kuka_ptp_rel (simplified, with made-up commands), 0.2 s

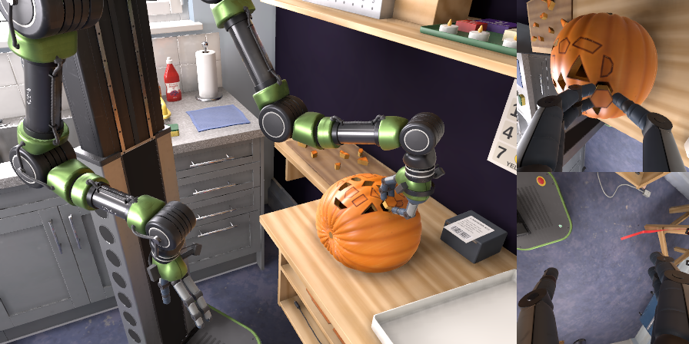R joints -7 -31 117 5 -107 16, 258 -204 67, 30 -6 -95, 94 -14 31, 126, tips 0 -75 146, 12 74 147, -12 74 147. L joints -3 24 81 -1 -97 146, 568 251 206, -41 39 -82, 70 -44 -56, 23, tips 0 22 145, 12 -18 146, -12 -18 147. Torso joints 815. Base. Camera 728 -598 778, -48 71 -52, 84 55 -1

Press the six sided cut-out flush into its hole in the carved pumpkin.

L: PTP_REL {A1 0.02, A2 -0.19, A3 0.18, A4 0.00, A5 0.01, A6 -0.02}
L: GRIP(7.7)
